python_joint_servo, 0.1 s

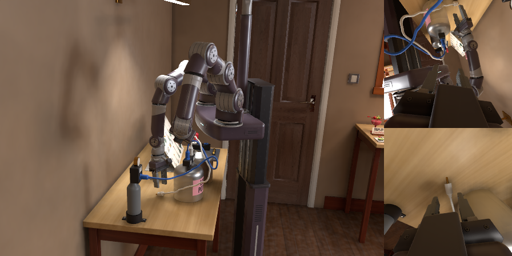R joints -30 58 41 76 55 9 25, 340 8 74, -8 10 -99, -76 -65 -1, 46. L joints 46 37 11 110 -151 -80 164, 278 265 398, -17 -86 -48, 83 -39 40, 46. Torso joints 937. Base. Camera 548 1717 865, -20 -94 -28, -98 20 3
right.servo_j([-0.529, 1.019, 0.718, 1.327, 0.954, 0.155, 0.443])
right.gripper.move(0.046)
left.servo_j([0.806, 0.654, 0.194, 1.923, -2.643, -1.391, 2.865])
left.gripper.move(0.046)
torso.move(0.937)
base.move(0.000, 0.000, 0.000)

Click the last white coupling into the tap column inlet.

right.servo_j([-0.529, 1.105, 0.773, 1.190, 1.001, 0.152, 0.407])
